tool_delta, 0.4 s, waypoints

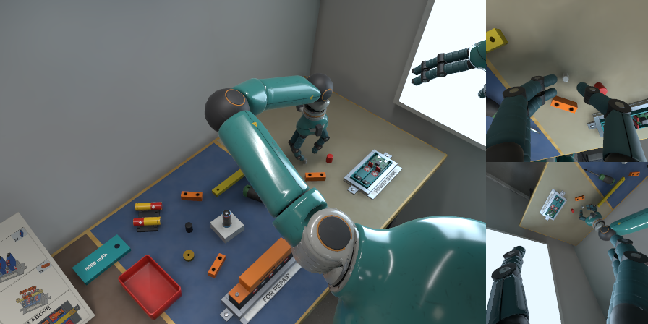R 412 529 666, -23 88 42, -96 -27 4, 126, tips 0 -75 146, 12 74 147, -12 74 147. L 189 915 840, 0 100 -1, 93 0 36, 30, tips 0 24 146, 12 -23 147, -12 -23 146. Base. Camera 1766, 0 75 66, 100 0 0

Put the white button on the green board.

R500500500 L501502528500500500490t500494499i500505500m500504500 B500500500
